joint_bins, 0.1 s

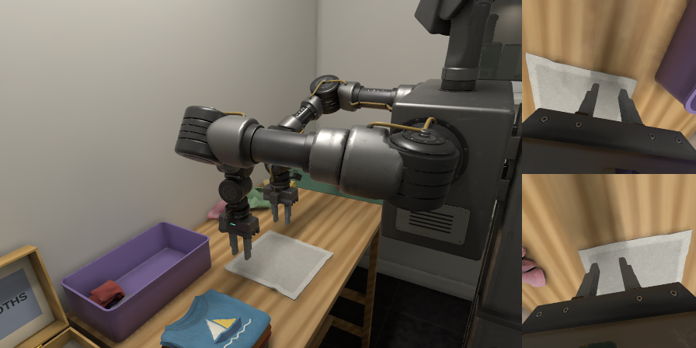R joints 94 8 -120 90 -61 6 83, 519 -93 79, -2 0 -100, -100 2 2, 36. L joints 96 12 -124 93 -58 5 79, 524 133 79, -1 0 -100, 100 -2 -1, 36. Torso joints 757. Base. Camera -9 794 662, 52 -77 -37, -83 -55 -4

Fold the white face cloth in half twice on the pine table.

124 123 123 108 130 139 116 84 123 121 125 107 129 139 116 83 127 128 128 128
